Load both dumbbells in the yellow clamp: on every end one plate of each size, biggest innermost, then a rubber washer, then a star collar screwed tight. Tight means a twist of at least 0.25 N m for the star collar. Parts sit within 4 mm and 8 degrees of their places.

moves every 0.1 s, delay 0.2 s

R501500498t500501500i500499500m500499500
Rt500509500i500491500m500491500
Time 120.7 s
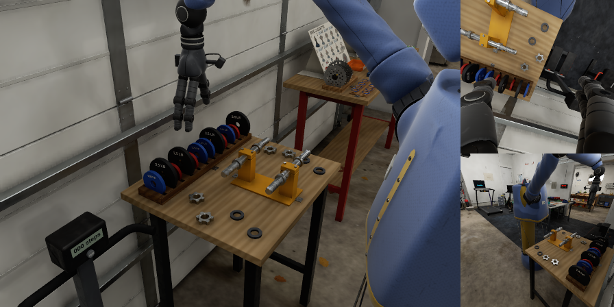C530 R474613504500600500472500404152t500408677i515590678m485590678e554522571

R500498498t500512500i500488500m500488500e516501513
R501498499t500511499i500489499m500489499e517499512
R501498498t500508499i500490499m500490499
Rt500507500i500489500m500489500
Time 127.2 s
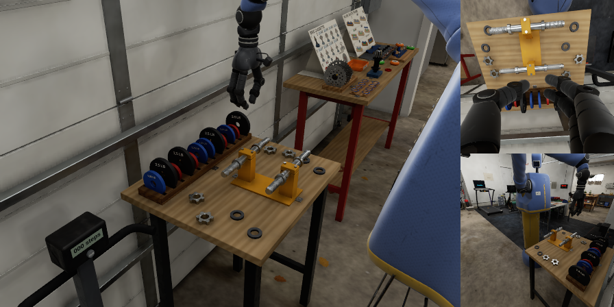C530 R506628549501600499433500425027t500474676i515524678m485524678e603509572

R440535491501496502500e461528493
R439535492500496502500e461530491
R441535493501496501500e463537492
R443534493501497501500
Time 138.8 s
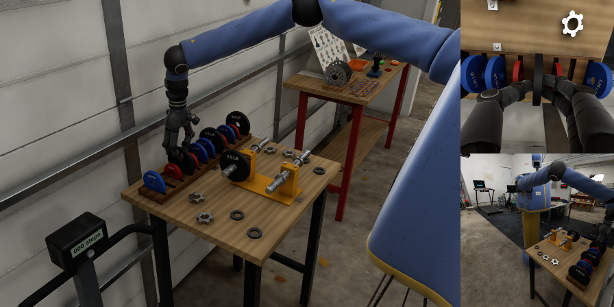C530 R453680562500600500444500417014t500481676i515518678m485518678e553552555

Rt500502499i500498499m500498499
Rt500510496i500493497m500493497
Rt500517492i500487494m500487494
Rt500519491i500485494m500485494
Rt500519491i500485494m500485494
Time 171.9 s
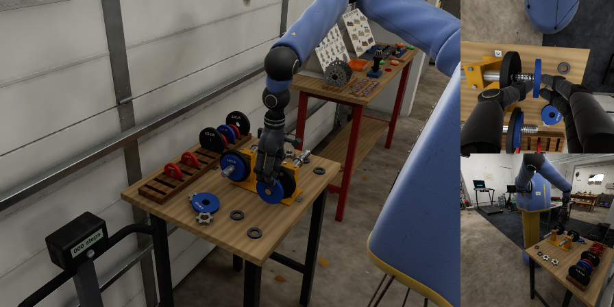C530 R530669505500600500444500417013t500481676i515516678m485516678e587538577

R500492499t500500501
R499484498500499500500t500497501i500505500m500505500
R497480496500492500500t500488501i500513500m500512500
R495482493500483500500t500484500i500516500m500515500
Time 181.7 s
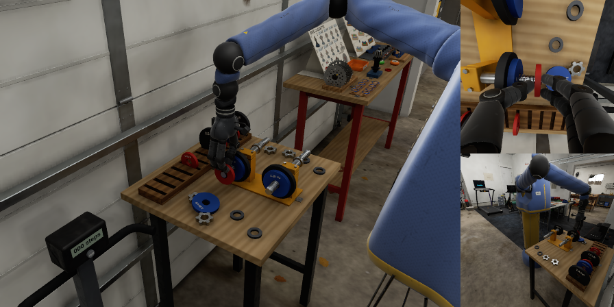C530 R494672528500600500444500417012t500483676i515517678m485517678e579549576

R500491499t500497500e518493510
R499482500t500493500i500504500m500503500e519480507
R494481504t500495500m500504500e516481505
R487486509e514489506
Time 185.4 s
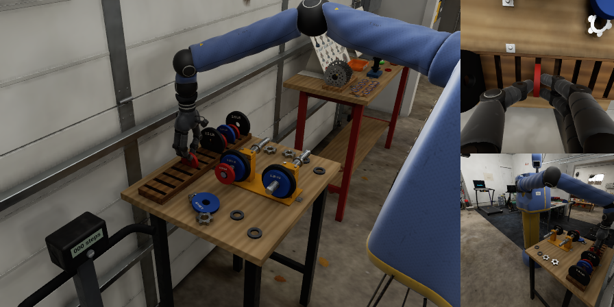C530 R460687571500600500444500417009t500482677i515515679m485514679e560561563

Rt500521491i500484494m500487494
R500495499t500522490i500483493m500484493
R500484498m500484493
R500476497
R501476495
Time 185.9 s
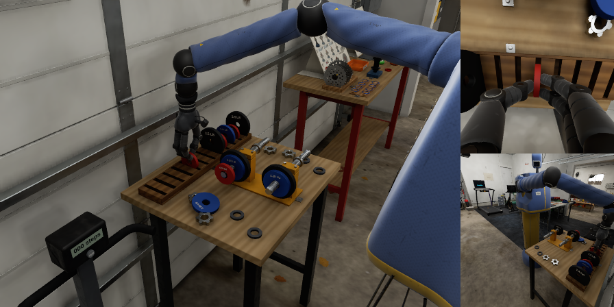C530 R460686572500600500444500417006t500484676i515513678m485513678e560561563

R505481487
R510486474e517488513
R515490458e518489514
R519489446e520489515
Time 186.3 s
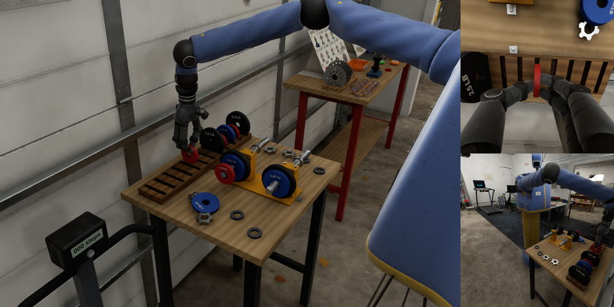C530 R461678570499600500444500417006t500484676i515513678m485513678e562555564

R522487439e520491515
R524487438e518491513
R526488439e517492512
R529488440e518493513
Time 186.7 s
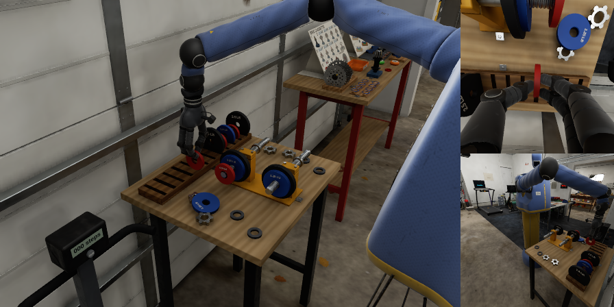C530 R470672546499600501444500417006t500485676i515513678m485513678e567548566

R536490445e522494516
R545494452e527496520
R553499459e532499524
R556502463e534503526
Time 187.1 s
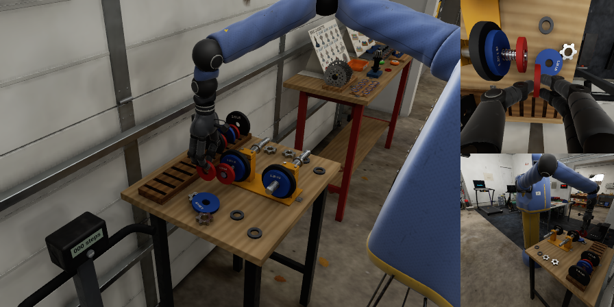C530 R481668525499600501444500417006t500485676i515513678m485513678e569545567

R557505465e533505525
R557507465e530505522
R554507467e527504519
R546506472
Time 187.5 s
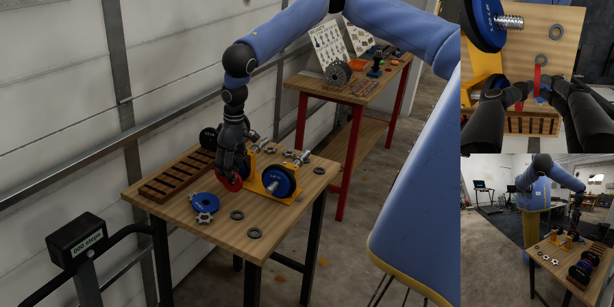C530 R503669510499600501444500417006t500485676i515513678m485513678e576545572

R534504481
R522503491
R512501499
hold
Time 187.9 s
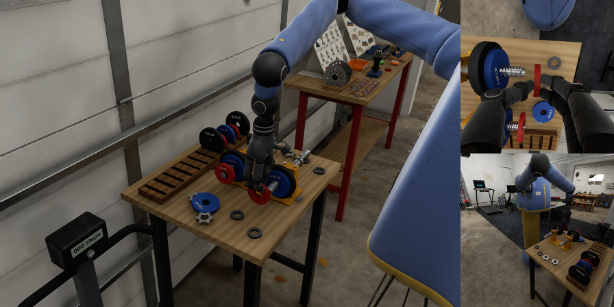C530 R523671498499600500444500417006t500485676i515513678m485513678e579546575

R501500500
R500500499
hold
hold
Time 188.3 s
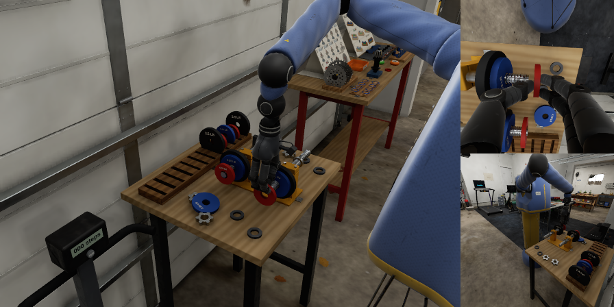C530 R526672499500600500444500417006t500485676i515513678m485513678e580546576

R504500505
R508500511
R510499513
R508500511t500515493i500487494m500488494
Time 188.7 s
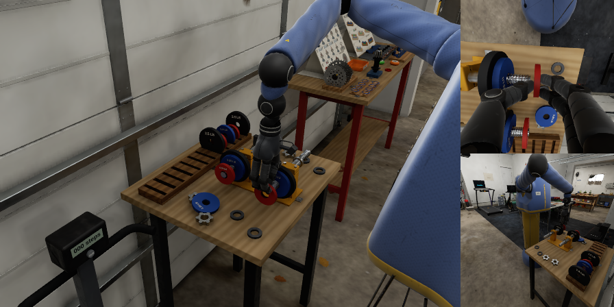C530 R527672501500600500444500417006t500485676i515513678m485513678e583546578

R505501506t500505498i500495498m500496498
R502500503t500499500i500501500m500501500
Rt500498500i500502500m500502500
Rt500497500i500503500m500503500
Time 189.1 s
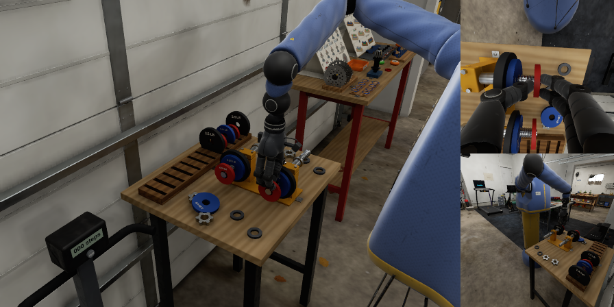C530 R530672504500600500444500417007t500484677i515513678m485514678e587547580

Rt500496500i500504500m500504500
Rt500494500i500505500m500505500
Rt500494500
R500500499t500493501m500502500
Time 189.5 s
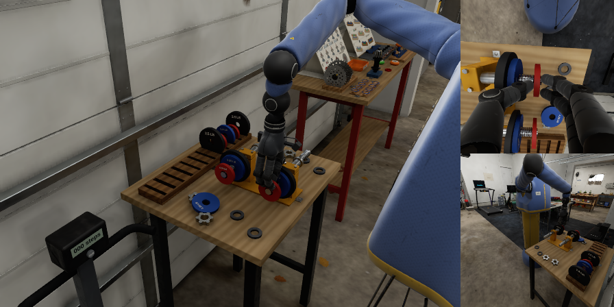C530 R530672504500600500444500417014t500482676i515518679m485518678e587546580

R500492500t500493501e523493510
R500483501500499500500
R498480504500495500500
R495481511500489500500t500497500i500504499m500504499
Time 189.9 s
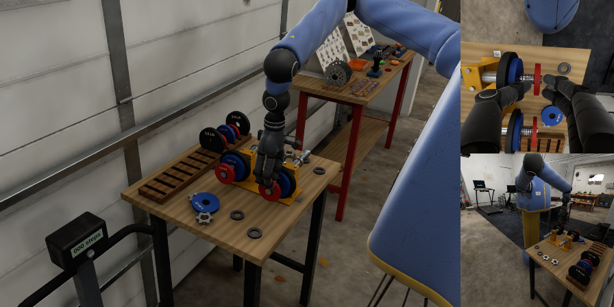C530 R530668505500600500444500417023t500475676i515520679m485520678e588543579

R489481525500478499500t500499500m500504500
R484479538500469499500i500504500e544481516
R485485546500464500500t500501500e545476513
R488492548501463500500m500501500
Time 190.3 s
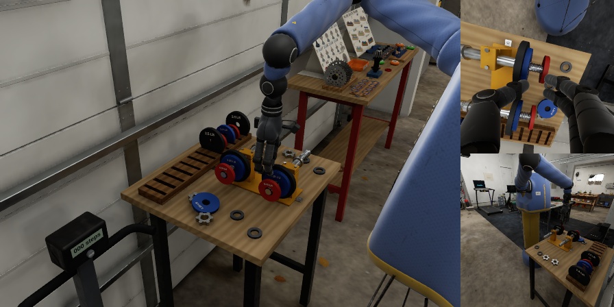C530 R526660515500600500470500405028t500473677i515524678m485524678e595536581

R490498547501463500500
R491501548500463500500e540500517
R492504549500463501500e538500515
R493504548501463501500
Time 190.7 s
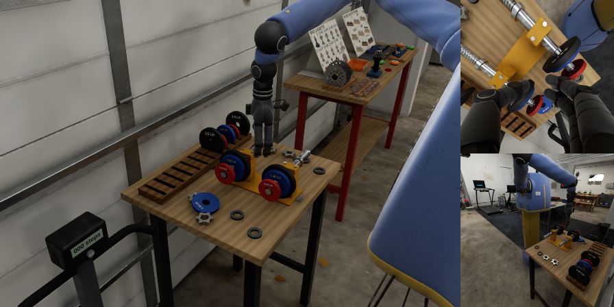C530 R522658535501600499523499403028t500474676i515525678m485524678e604530583

R494505547501463500500
R493505548501463500500
R492505549501463501500e525500509
R492505549501462501500e522498507
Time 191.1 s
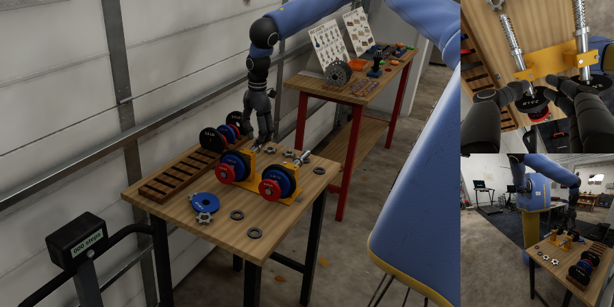C530 R520660554501600499564499423028t500474676i515525678m485524678e609529584

R493505550501462501500e518499506
R492505552501461501500e515500505
R492504554501461501500
R492505555501461500500
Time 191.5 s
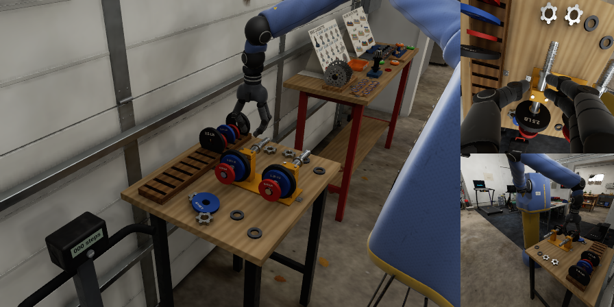C530 R516662578500600499597500474028t500474676i515525678m485524678e611527584

R491504556501462501500
R490505558501462501500
R490504562501461501500e491505499
R489505564502462501500e485507497
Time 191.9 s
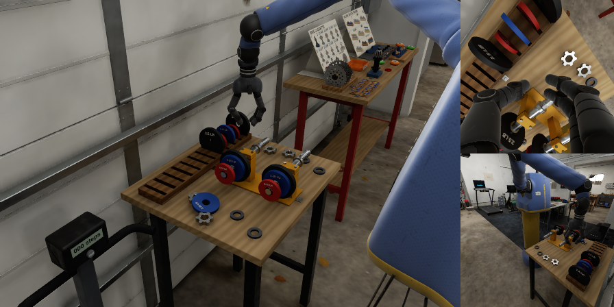C530 R514664599500600499597500523028t500474676i515525678m485524678e609526583

R489504565502465501500
R490504560502470500500e483525502
R491503554501475500500e487536507
R494506539501482501500e492537510
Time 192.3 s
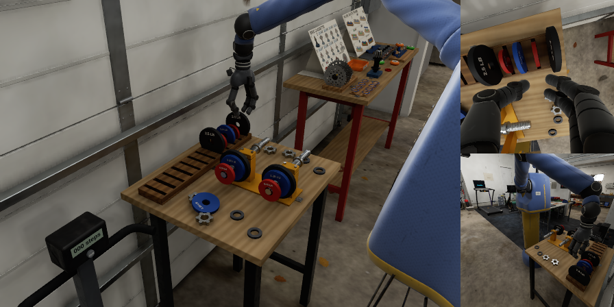C530 R509666629500600499570501572028t500474676i515525678m485524678e597529579

R497508522501490501500e498531510
R498506508502496500500e502525509
R498503501e504520508
R499503497501500500500e506518508
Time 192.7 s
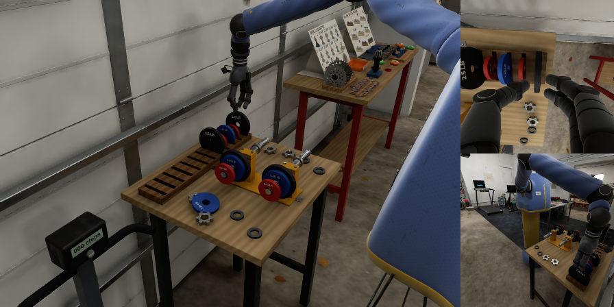C530 R508668641500600499556501583028t500474676i515525678m485524678e594537581

Re507516508
hold
hold
hold
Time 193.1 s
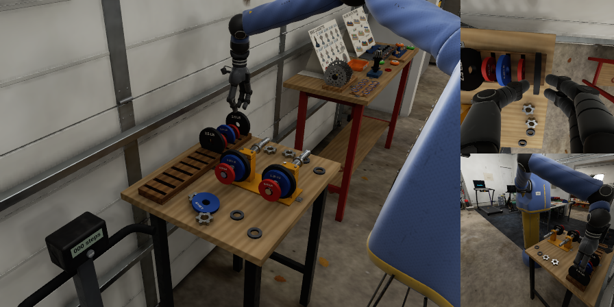C530 R507669641500600500556500583028t500474676i515525678m485524678e594541582

R500500498
hold
hold
R501500498
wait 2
R499501497
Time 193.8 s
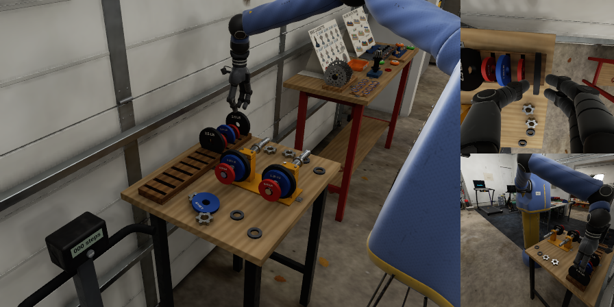C530 R507669641500600500556500583028t500474676i515525678m485524678e594541582

R499510497e503522508
R499520498e504533511
R500525499e503534510
R499522498t500504500i500495500m500496500
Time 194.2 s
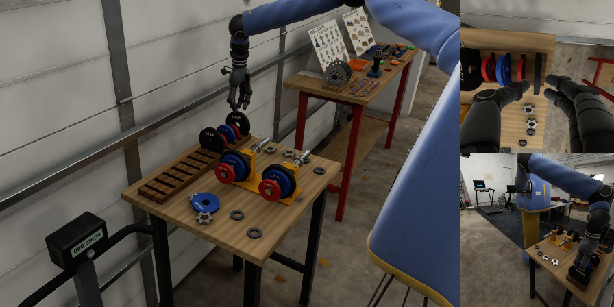C530 R507670641500600500556500583028t500474676i515525678m485524678e595542583

R498513497t500505500m500495500
R499505497t500505500i500494500m500495500
Rt500505500i500494500m500495500
Rt500505500i500494500m500495500
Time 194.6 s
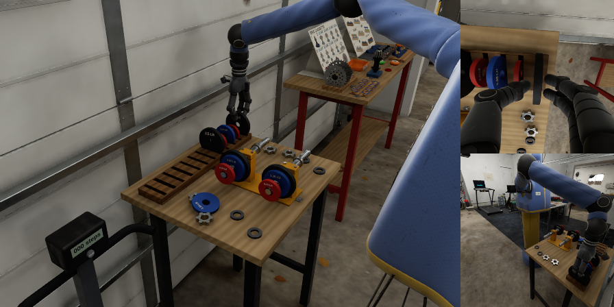C530 R507679641500600500556500583020t500478676i515521678m485521678e594550584

Rt500505500i500499500m500495500
Rt500505500m500495500
Rt500504498i500495498m500497498
Rt500510495i500488496m500490496
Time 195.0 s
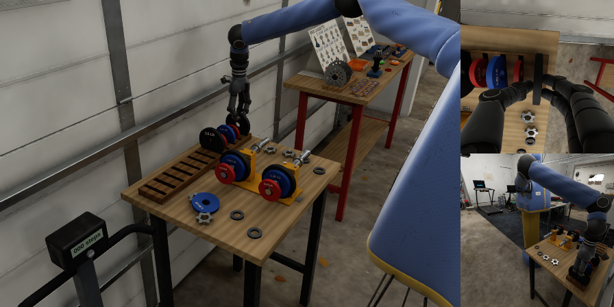C530 R507679641500600500556500583012t500483677i515517679m485517679e594550584

Rt500517491i500482493m500484493
Rt500519491i500482493m500483493
Rt500519491
hold
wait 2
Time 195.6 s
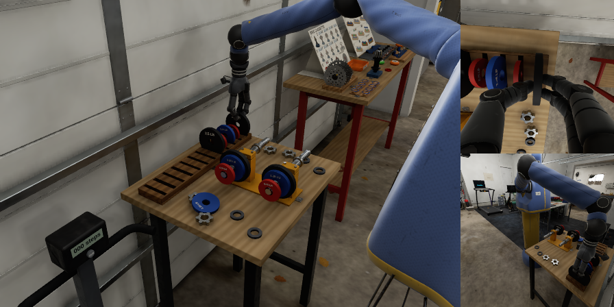C530 R507679641500600500556500583009t500484676i515515678m485516678e594550584

R500489498
R500479498
R500474497e509500505
R503472494e513504508
R511479486e523503512
R520487477e533497514
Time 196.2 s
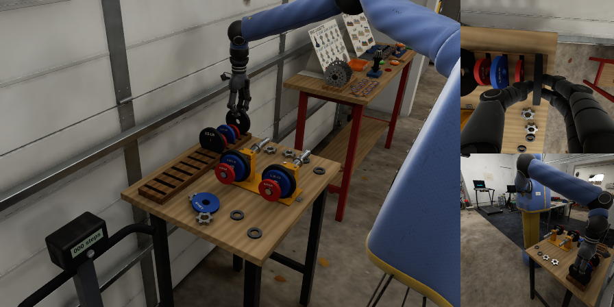C530 R507673641500600500556500583009t500484676i515515678m485516678e597547585

R530494465e545494517
R537495457e552492517
R539495451e554494516
R536497447e551499514
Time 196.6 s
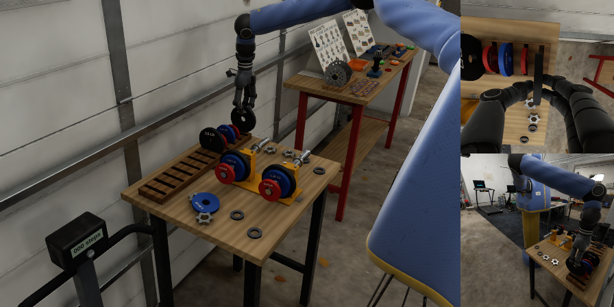C530 R515669632500600501556500583009t500484676i515515678m485516678e608543589

R533499445e545503512
R531500446e541501509
R527499452e537504508
R521499460e531506507
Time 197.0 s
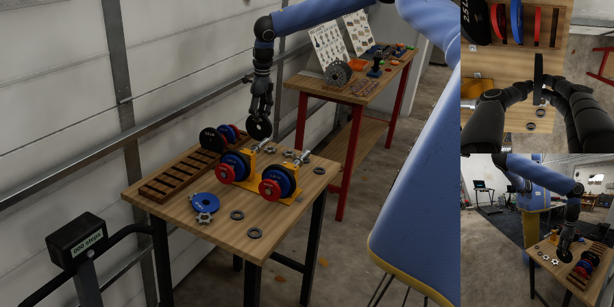C530 R530669612499600501556499583009t500484676i515515678m485516678e627539593

R512499472e521506505
R503498481e512504503
R498497490e510505503
R497497494e511506503
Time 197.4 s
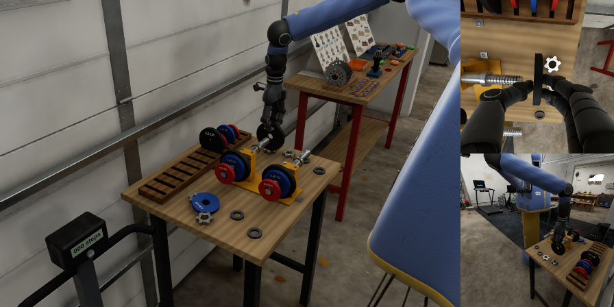C530 R539670595500600501556500583009t500484676i515515678m485515678e635538594

Re512506503
hold
hold
hold
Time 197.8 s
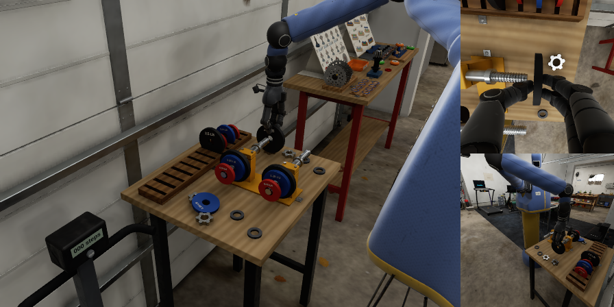C530 R538671593500600500556500583009t500484676i515515678m485516678e634538594

hold
hold
R499496498
hold
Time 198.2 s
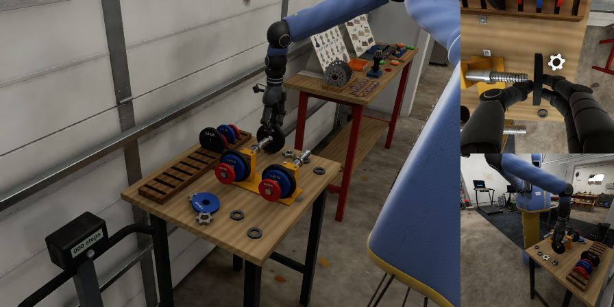C530 R538670593500600500556500583009t500484676i515515678m485516678e634538594

hold
hold
R495495493
R491494488
R489495485
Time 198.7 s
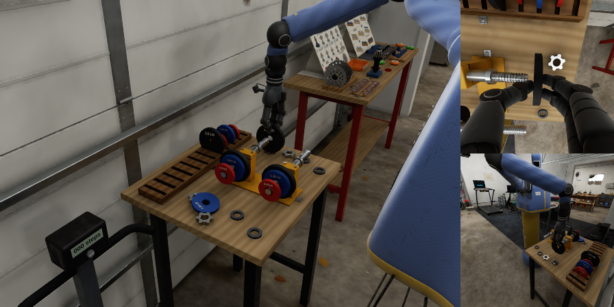C530 R538670592500600500556500583009t500484676i515515678m485516678e634538594

R490496484
R487497480
R484496474e495503500
R481496470e492503499
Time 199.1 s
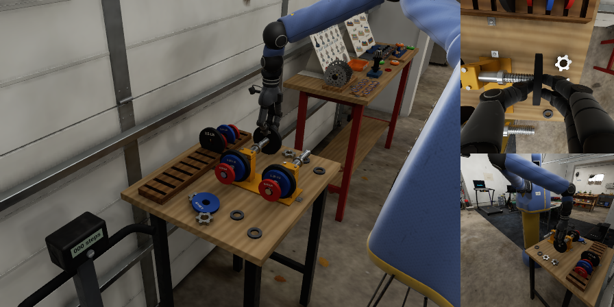C530 R533670586500600500556500583009t500484676i515515678m485516678e628538593

R481496471e494504500
R486496477e499505501
R492500486t500514494i500487495m500488496e506504503
R496500492t500505498i500496498m500496498
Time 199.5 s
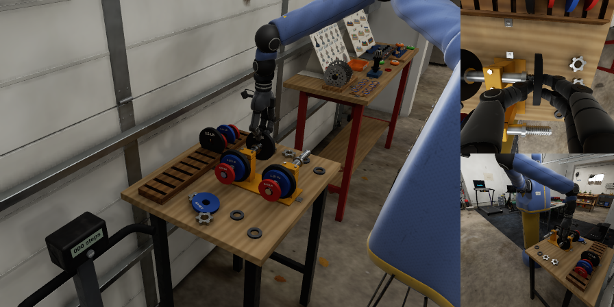C530 R526670576500600500556500583009t500484676i515515678m485516678e621538591

Rt500499500i500501500m500501500
R499499498t500498500i500502500m500502500
Rt500497500i500503500m500503500
Rt500496500i500504500m500504500
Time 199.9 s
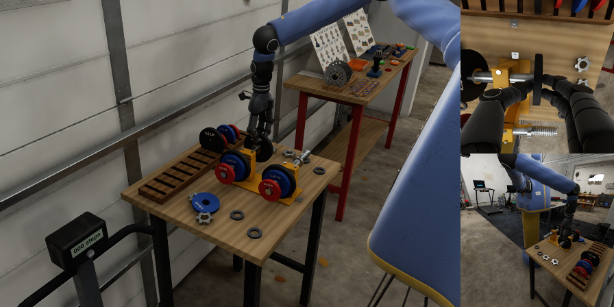C530 R525670574500600500556500583013t500482676i515517679m485518678e618537590

Rt500496500i500505500m500504500
Rt500496500i500504499
hold
hold
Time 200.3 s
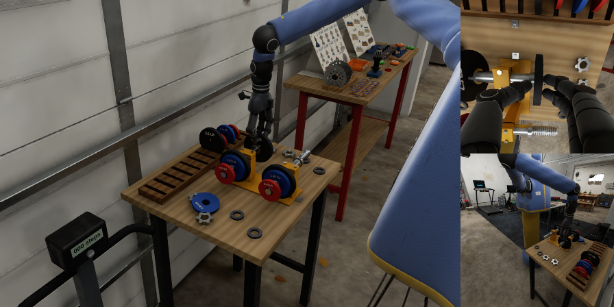C530 R525669574500600500556500583022t500478676i515522679m485522678e618537590

R501501499
hold
hold
hold
R500487498
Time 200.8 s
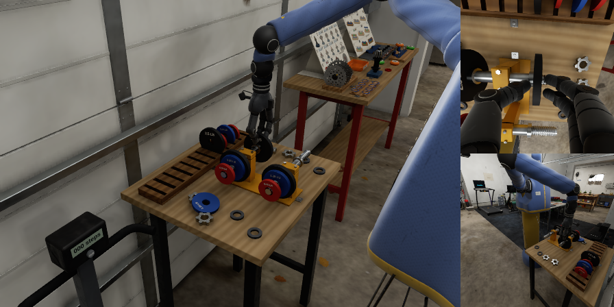C530 R525670574500600500556500583024t500476676i515523678m485522678e618537590

R499476498t500498500i500501500m500502499
R497474500
R493482502i500501500m500502500
R481489510
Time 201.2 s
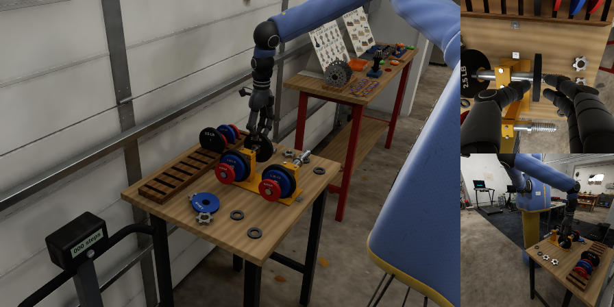C530 R525664574500600500556500583025t500475676i515523678m485523678e620533590

R467495519
R453500528e476509495
R444503533e466511491
R441508534e460516489
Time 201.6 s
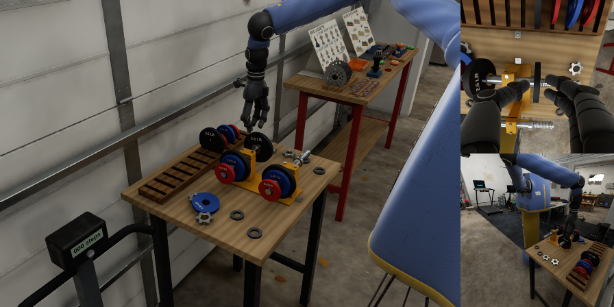C530 R515660580500600499556500583027t500474676i515524678m485525678e610533586

R441513532
R447514529
R455513524
R470512516
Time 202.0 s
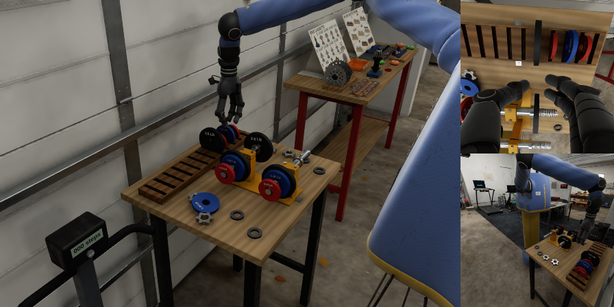C530 R491663595501600498556501583028t500474676i515524678m485525678e588540578

R484511508
R495507503
R499503500
R500501499
